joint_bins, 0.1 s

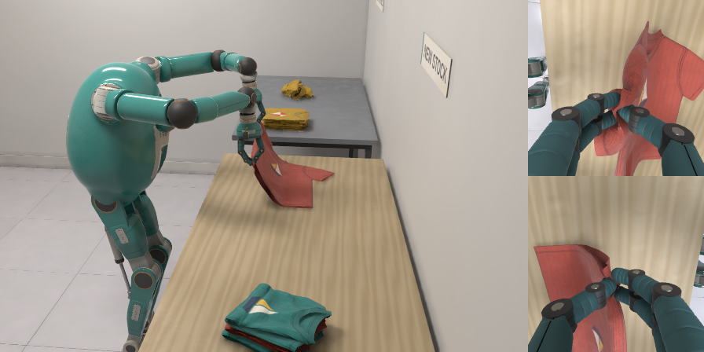R joints 89 54 -73 96 -91 86 61, 497 -159 174, 8 -1 -100, -100 1 -8, 0, tips 0 -8 145, 12 3 147, -12 4 146. L joints 88 54 -64 101 -92 95 66, 477 147 216, 11 2 -99, 99 0 11, 0, tips 0 11 145, 12 -3 147, -12 -4 146. Torso joints 486. Base. Camera 684 -2121 945, -7 92 -39, 100 8 1

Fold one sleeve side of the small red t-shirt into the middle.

132 131 131 133 131 132 131 0 128 128 128 128 128 128 128 128 128 132 130 131 129 132 132 129 0 128 128 128 128 128 128 128 128 128 128 128 128 128
